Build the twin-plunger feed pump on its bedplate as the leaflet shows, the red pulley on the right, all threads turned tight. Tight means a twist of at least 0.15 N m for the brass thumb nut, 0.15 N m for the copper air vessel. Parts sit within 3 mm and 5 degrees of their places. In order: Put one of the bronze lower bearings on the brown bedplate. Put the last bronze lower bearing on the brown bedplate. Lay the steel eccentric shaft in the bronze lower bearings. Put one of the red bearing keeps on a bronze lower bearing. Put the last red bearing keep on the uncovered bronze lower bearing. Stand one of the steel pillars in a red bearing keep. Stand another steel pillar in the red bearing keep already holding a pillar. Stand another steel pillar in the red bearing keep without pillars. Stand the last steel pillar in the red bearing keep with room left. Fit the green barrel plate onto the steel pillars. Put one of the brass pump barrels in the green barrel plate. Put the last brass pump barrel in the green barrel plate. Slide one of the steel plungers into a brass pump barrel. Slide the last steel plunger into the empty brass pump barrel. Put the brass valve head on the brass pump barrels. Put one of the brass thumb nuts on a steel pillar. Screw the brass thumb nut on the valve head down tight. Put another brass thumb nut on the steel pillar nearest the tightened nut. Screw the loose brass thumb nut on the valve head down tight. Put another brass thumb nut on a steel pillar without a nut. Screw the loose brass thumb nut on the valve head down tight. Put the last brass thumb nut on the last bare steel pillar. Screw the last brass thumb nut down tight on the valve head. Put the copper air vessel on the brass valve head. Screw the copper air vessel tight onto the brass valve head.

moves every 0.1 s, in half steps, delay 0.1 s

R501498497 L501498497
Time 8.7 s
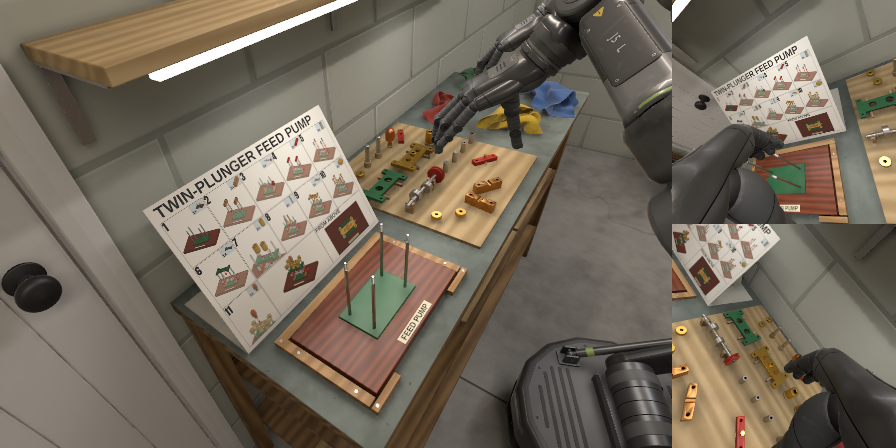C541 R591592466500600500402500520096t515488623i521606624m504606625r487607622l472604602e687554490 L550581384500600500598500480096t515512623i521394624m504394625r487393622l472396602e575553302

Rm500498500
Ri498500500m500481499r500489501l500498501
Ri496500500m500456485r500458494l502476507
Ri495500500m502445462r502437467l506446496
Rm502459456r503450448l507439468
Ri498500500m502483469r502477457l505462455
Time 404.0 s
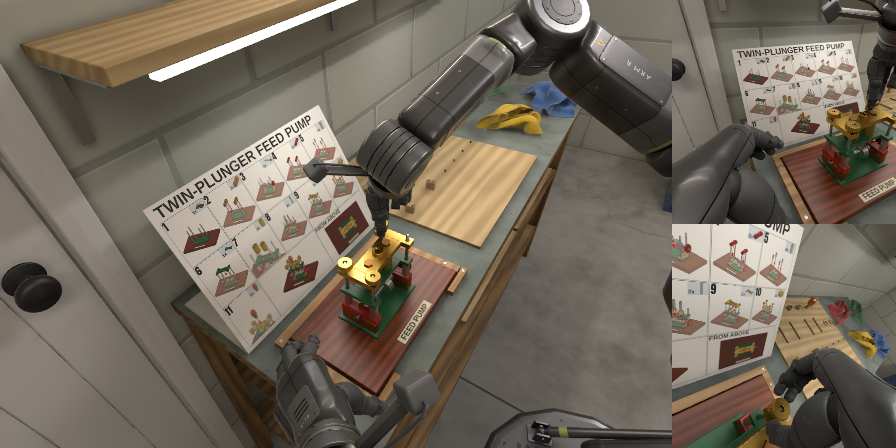C541 R511612374501600500484500599027t515526624i524568625m506568625r490540562l478540556e574543401 L494615306529579554573518434096t515512623i521394624m504394625r487393622l472396602e539598200

R503496500500374500500
R503498500500374500500e572530596
R501498501499376501500l500500501
R503498503499382501500e567548581
R503498503499388501500
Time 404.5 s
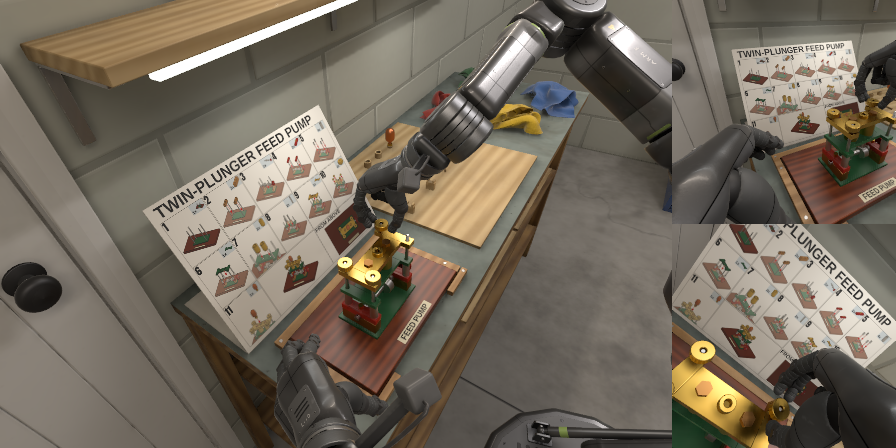C541 R511612374501600500411501545027t515526624i524568625m506568625r490540566l479539559e588547418 L494615307529579554573518434096t515512623i521394624m504394625r487393622l472396602e539598200

R501498501499396501500e540546548
R500498503499402501500
R499498501499406501500e507564531
R500498503497406500500e484592526
R501500501499406499500e468602514
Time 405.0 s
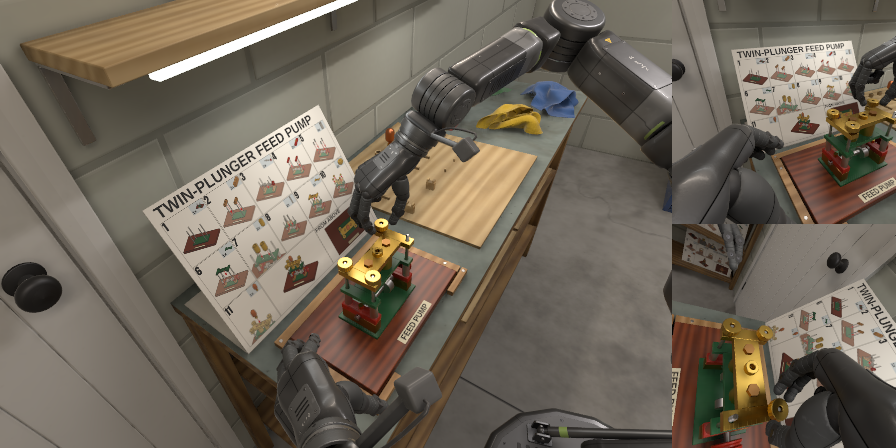C541 R511612374500600501411500454027t515526624i524568625m506568625r490540566l479539560e596564431 L494615307529579554573518434096t515512623i521394624m504394625r487393622l472396602e539598200

R503500503499398499500e449600496
R503498500500388500500
R503500500500380500500
R501500499500376500500
R501498499500398500500e421506438
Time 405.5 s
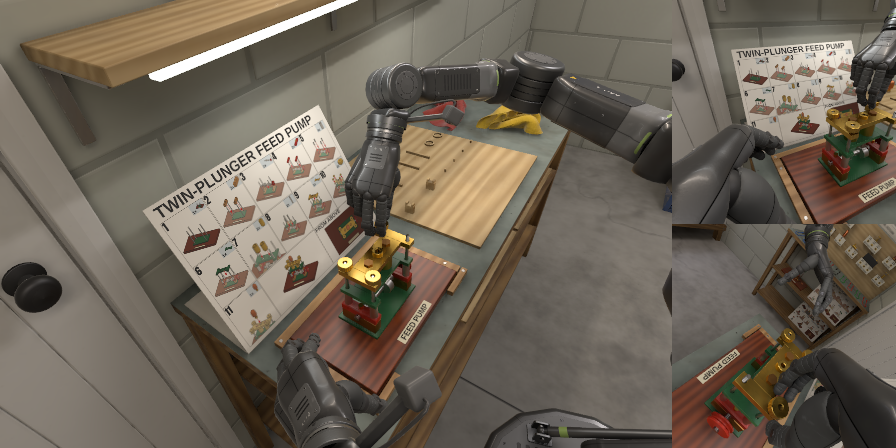C541 R511612375500600500480500402027t515526624i524568625m506568625r490540566l479539560e580580425 L494615307529579554573518434096t515512623i521394624m504394625r487393622l472396602e539598200

R503498497500442500500
hold
hold
hold
Rt500502500i500499500m500498500
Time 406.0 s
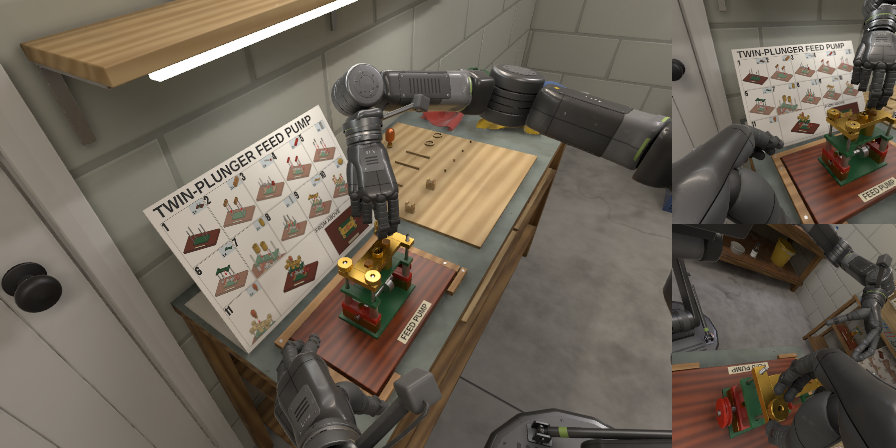C541 R512612374500600500516500401027t515526624i524568625m506568625r490540566l479539560e575579421 L494615307529579554573518434096t515512623i521394624m504394625r487393622l472396602e539598200

R499500501t500504500i500496500m500495500
hold
R501498501500508500500t500503500i500496500
R504498501500546500500i499500500
R504498501500590500500t501508498i499498499m500497498r500500498l500500498e567492554
